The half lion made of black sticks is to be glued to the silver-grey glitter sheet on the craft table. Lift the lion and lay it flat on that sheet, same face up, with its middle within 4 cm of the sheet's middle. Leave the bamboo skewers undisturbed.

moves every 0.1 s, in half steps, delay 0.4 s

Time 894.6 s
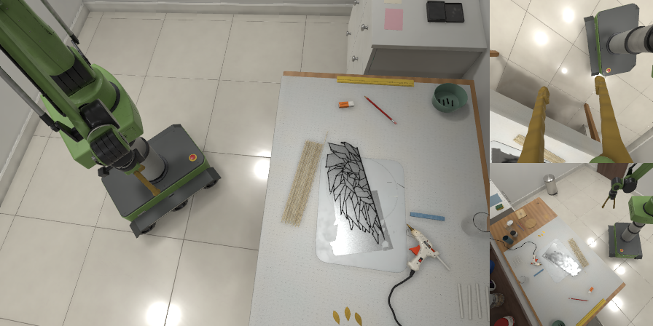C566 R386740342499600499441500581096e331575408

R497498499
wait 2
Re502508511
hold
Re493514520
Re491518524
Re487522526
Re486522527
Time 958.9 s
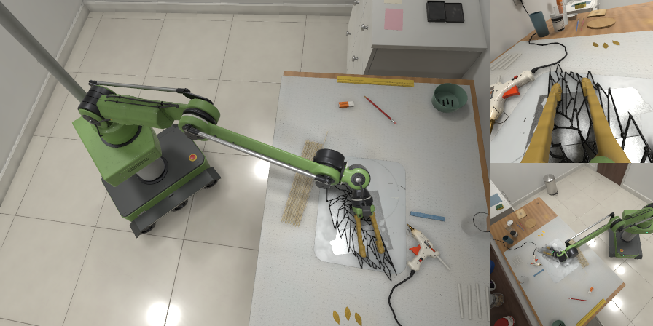C566 R572778283516548414402499481043e429721387

R499498498500500500505
hold
hold
hold
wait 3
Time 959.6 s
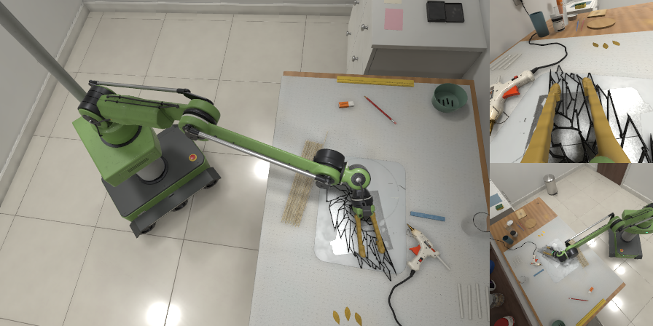C566 R572778283516548414402499481049e429722387

R497490499
R497478499
R498462504
R496446509
R495428515
R494422517
R495424519
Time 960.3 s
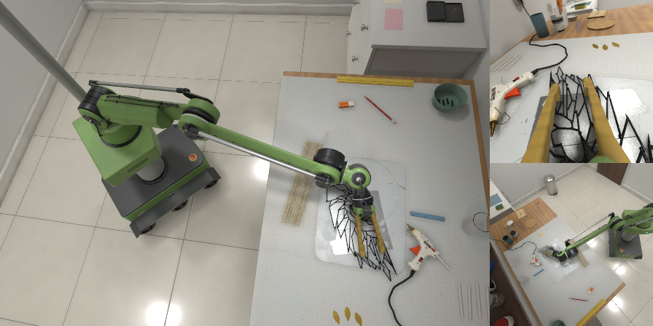C566 R572776283516548414402499481048e429720387

R496430516
R497448511
R497464506
R497482502
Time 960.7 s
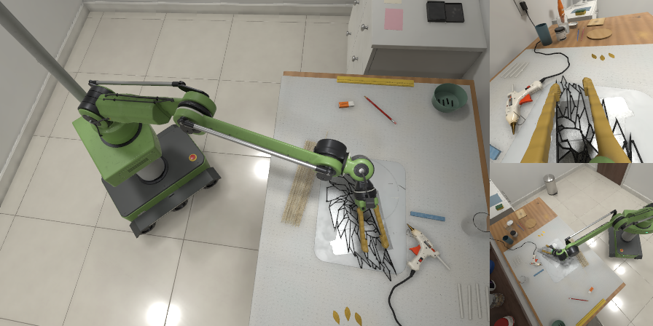C566 R571760287516548414402499481048e426709390

hold
hold
hold
hold
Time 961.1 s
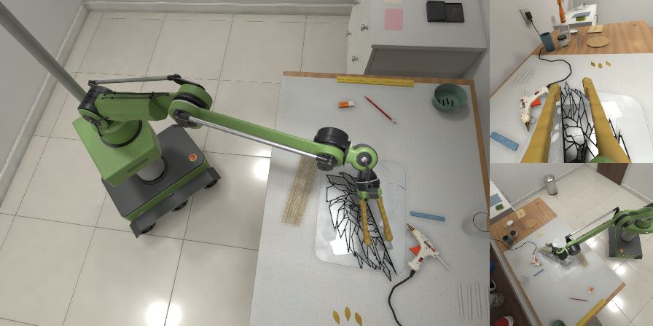C566 R571751289516548414402499481048e425706391

hold
hold
hold
hold
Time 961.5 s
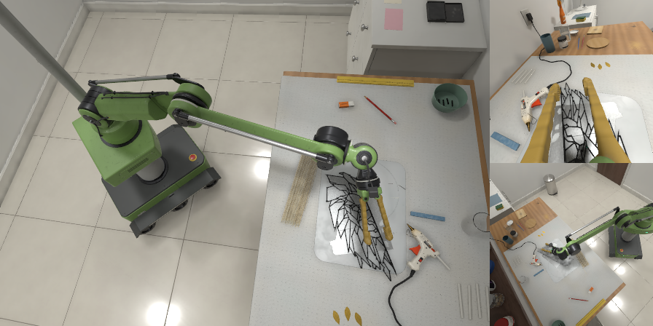C566 R571750289516548414402499481048e425705391

hold
hold
hold
hold
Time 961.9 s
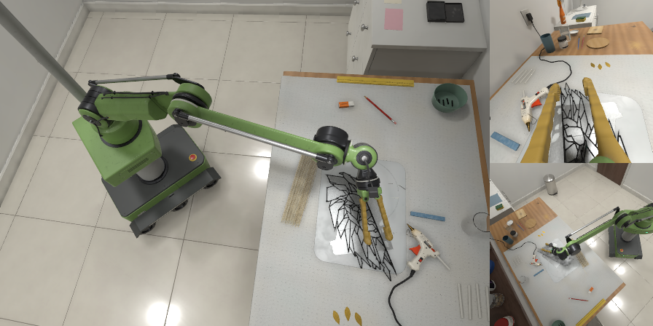C566 R571750289516548414402499481048e425705391

hold
hold
hold
hold
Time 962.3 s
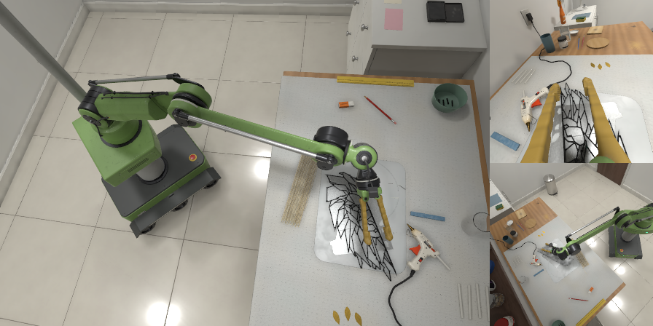C566 R571750289516548414402499481048e425705391

done
